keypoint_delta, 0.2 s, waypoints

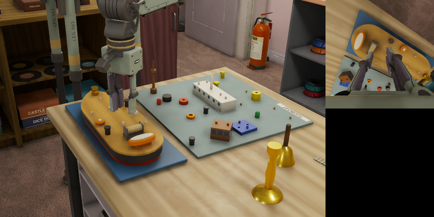R -95 451 900, 0 100 0, -85 0 52, 34. Base. Camera 587, 0 46 89, 100 0 0

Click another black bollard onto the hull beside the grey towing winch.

R595514508499501500499501500 B500500500
